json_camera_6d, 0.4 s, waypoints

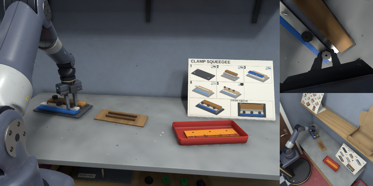R -343 60 913, -1 92 38, 66 -28 69, 29. Base. Camera 458, 1 -92 -38
{"arm": {"position": [-0.343, 0.060, 0.913], "rotation": [-0.748, -0.262, 0.610, 0.663, -0.278, 0.695], "gripper": 0.029}, "base": [0.000, 0.000, 0.000]}

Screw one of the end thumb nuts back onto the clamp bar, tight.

{"arm": {"position": [-0.344, 0.060, 0.914], "rotation": [-0.738, -0.264, 0.621, 0.675, -0.274, 0.685], "gripper": 0.044}, "base": [0.000, 0.000, 0.000]}
